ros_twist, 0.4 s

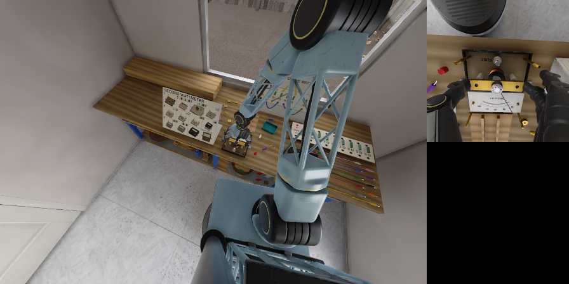R 506 155 829, 3 1 -100, 19 98 1, 107, tips 0 -68 176, 30 95 177, 0 62 178, -30 95 176. Base. Camera 5 217 1663, 48 10 -87, 20 -98 0

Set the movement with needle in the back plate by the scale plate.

twist: {linear: {x: 0.000, y: 0.000, z: -0.021}, angular: {x: 0.00, y: 0.00, z: 0.00}}
gripper: {position: 0.092}
thumb: {thumb_x: 0.000, thumb_y: 0.000, thumb_z: 0.000}
index: {index_x: 0.000, index_y: 0.000, index_z: 0.000}
middle: {middle_x: 0.000, middle_y: 0.000, middle_z: 0.000}
ring: {ring_x: 0.000, ring_y: 0.000, ring_z: 0.000}
cmd_vel: {linear: {x: 0.000, y: 0.000}, angular: {z: 0.000}}
